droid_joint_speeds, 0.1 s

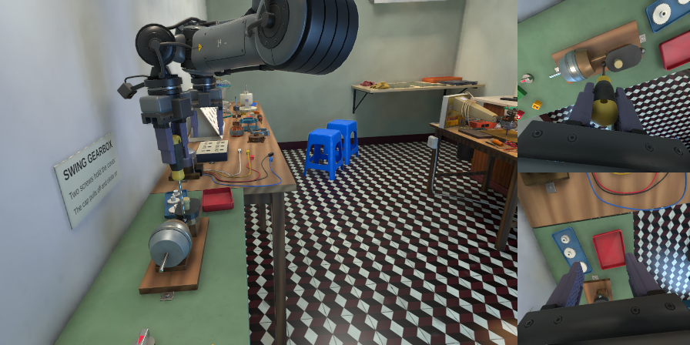R joints 9 40 -45 109 -83 -56 35, 270 -205 207, 1 0 -100, -100 -9 -1, 62. L joints 1 14 -55 105 68 -100 141, 295 85 226, -2 0 -100, -46 -89 1, 31. Torso joints 729. Base. Camera 120 704 409, 1 -94 -35, -100 1 -4

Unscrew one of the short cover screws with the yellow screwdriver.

[-0.01, 0.01, 0.00, 0.01, 0.00, 0.00, 0.00, 0.34, -0.04, 0.07, 0.03, 0.14, -0.35, -0.02, -0.61, 1.00, 0.000, 0.000, 0.000, 0.00]
